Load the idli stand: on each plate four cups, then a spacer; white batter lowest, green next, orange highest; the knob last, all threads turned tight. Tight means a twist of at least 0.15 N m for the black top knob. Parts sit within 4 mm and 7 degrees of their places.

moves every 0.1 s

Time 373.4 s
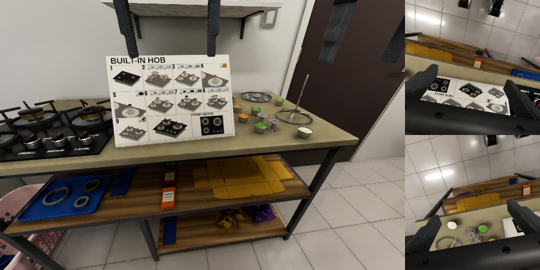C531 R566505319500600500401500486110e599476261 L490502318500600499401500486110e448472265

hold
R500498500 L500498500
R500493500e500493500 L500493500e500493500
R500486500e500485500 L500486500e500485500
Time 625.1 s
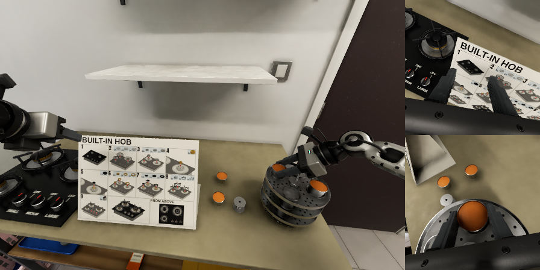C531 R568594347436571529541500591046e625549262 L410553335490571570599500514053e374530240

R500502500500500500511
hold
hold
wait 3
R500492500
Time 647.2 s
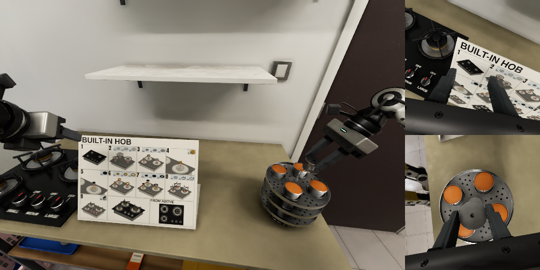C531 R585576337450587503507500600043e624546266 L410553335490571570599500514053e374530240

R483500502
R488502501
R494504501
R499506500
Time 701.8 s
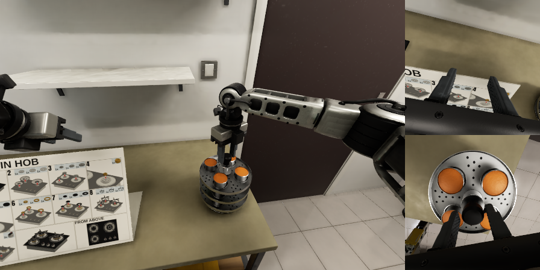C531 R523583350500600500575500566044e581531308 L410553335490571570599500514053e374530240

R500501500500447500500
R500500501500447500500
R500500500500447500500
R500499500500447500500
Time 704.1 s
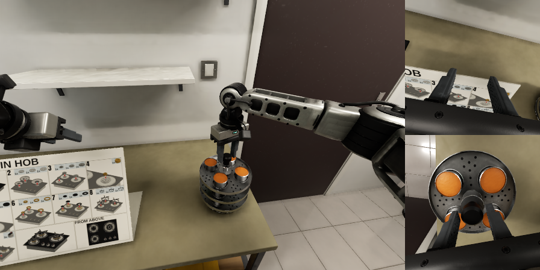C531 R523583350500600500412500452042e582532308 L410553335490571570599500514053e374530240

R500500500500500500460
R500500500500500500490
R500500500500500500490
R500500500500502500490
R500500500500511500500e500496500 Le500501500
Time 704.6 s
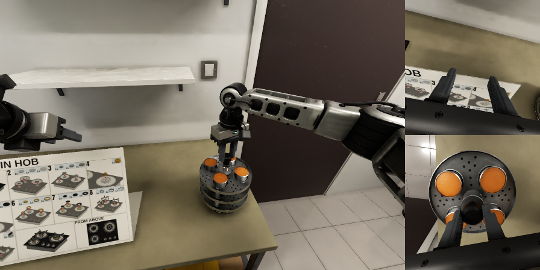C531 R523583350500600500411500454032e582532308 L410553335490571570599500514053e374530240

R500500500500523500500
R500501500500538500500
R500501500500549500500
R500501500500554500500
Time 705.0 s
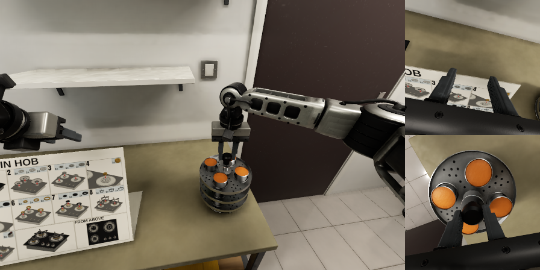C531 R523583350500600500401500512032e582531308 L410553335490571570599500514053e374530240

R500501500500555500500
R500501500500555500500
R500501500500555500500
R500501500500555500500
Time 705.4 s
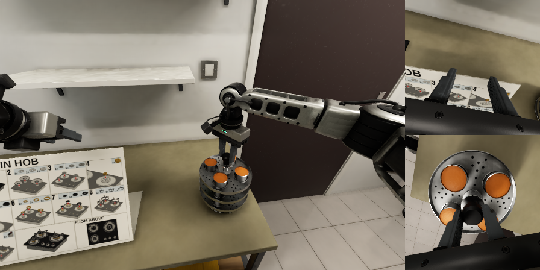C531 R523583350500600500440500580032e582532308 L410553335490571570599500514053e374530240

R500501500500555500500
R500502500500555500500
R500502500500556500500e501497499
R500502500500556500500
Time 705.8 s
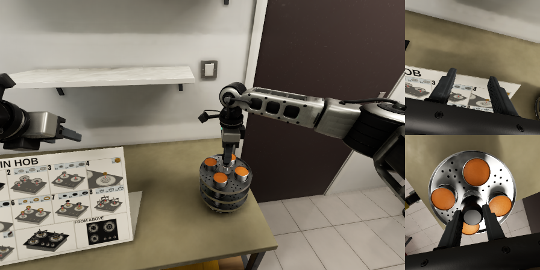C531 R523582350500600500517500599032e581531308 L410553335490571570599500514053e374530240

R500502500500555500500
R500502500500555500500
R500502500500555500500
R500502500500555500500
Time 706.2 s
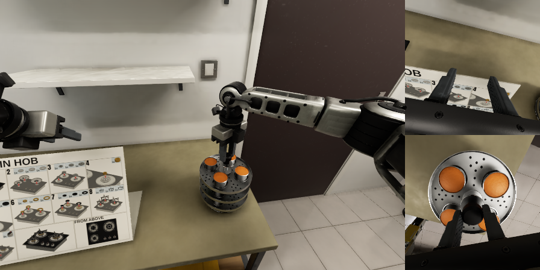C531 R523582350500600500583500556032e581530308 L410552335490571570599500514053e374530240

R500502500500555500500
R500502500500555500500
R500502500500555500500
R500502500500555500500
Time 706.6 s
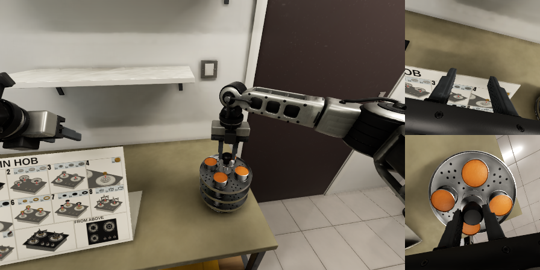C531 R523582350500600500598500479032e581531308 L410552335490571570599500514053e374530240

R500502500500555500500
R500502500500556500500
R500502500500554500500
R500502500500544500500
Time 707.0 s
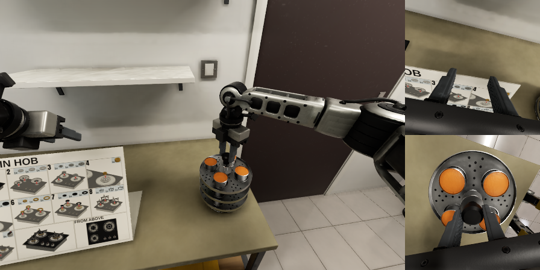C531 R523582350500600500555500416032e581531308 L410552335490571570599500514053e374530240

R500502500500532500500
R500502500500518500500
hold
hold
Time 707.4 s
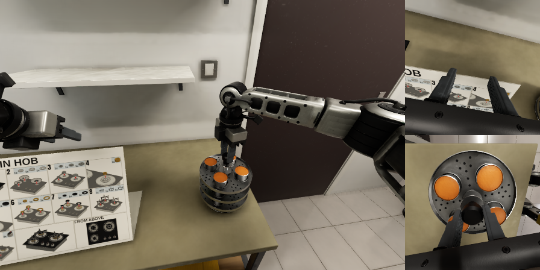C531 R523582350500600500536500407032e581531308 L410552335490571570599500514053e374530240

R500502500500501500528
hold
hold
hold
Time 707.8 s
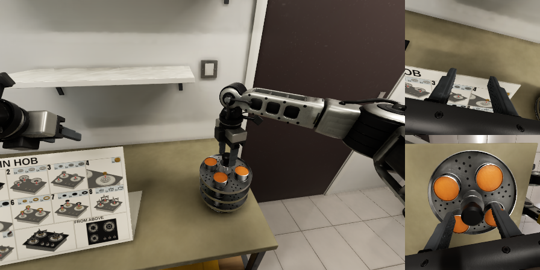C531 R523583350500600500535500406060e581531308 L410552335490571570599500514053e374530240

R500498500e500495500
R500492500
R500485499500499500500
R502483492500498500500
